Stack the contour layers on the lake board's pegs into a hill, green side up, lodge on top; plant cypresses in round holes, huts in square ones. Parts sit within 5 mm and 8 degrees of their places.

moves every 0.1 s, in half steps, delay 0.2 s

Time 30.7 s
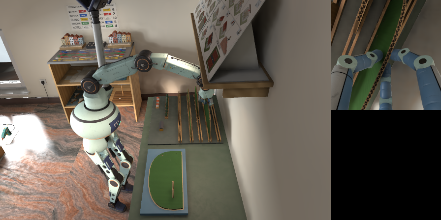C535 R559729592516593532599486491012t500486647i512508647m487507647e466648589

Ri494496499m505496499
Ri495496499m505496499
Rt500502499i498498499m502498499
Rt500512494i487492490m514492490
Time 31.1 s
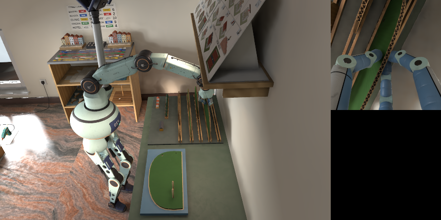C535 R559729592516593532599486491007t500484647i508505647m492505647e466648589

Rt500522488i475485480m525485480
Rt500528483i469482471m531482471
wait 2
R500492500
R500480500
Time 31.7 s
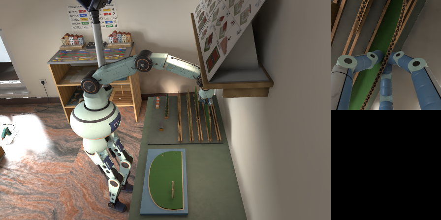C535 R559729593516593532599486491001t500487646i505504646m495504646e466648589

R497460501499500497500
R493444500500500493500
R486420501500500488500
R479408499499500486500
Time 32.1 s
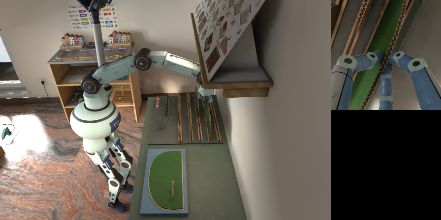C535 R558722593517593532598485491001t500487646i505504646m495504646e465646589

R475402499499502486500
R472402497504504486500
R470418487508510491500
R470434476511516497500
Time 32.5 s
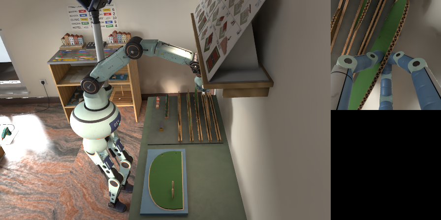C535 R554702593528591531596474490001t500487646i505504646m495504646e455628590

R466448464517522503500
R463460453522526506500
R456468444524528507500
R453474438524528507500
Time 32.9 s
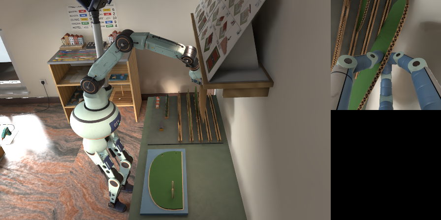C535 R547688587534587536593474474001t500487646i505504646m495504646e444617588

R453476435524528507500
R453480435524528507500
R453486435524528507500
R453492435524526507500
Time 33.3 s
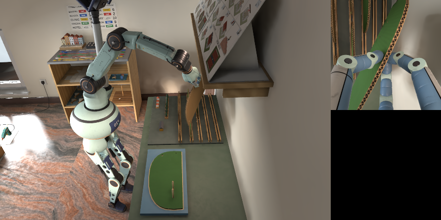C535 R537682573539581544586485451001t500487646i505504646m495504646e436612582

R455498434525526505500
R457502435526526504500
R457508435527526502500
R459514436527526502500
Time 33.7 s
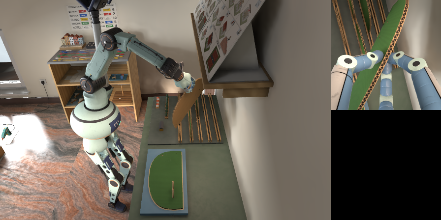C535 R526680559546574550574500432001t500487646i505504646m495504646e429610576

R461518435527526502500
R463522436525526501500
R463526436526526499500
R465526437526526499500
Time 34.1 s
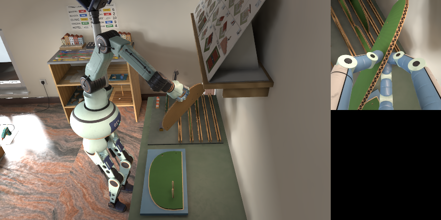C535 R518683545556563553558516420001t500487646i505504646m495504645e425610568

R465528437526526499500
R464530439525526496500
R466530440525526496500
R467532441527526497500
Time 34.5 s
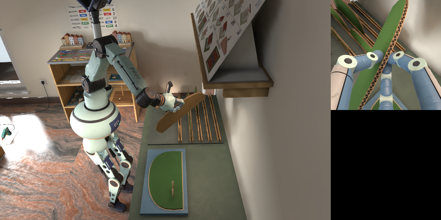C535 R510689531567552553542532415001t500487646i505504646m495504645e422613560

R466534440525526496500
R466534440525526496500
R466534443525526496500
R468534444526526495500m529482473
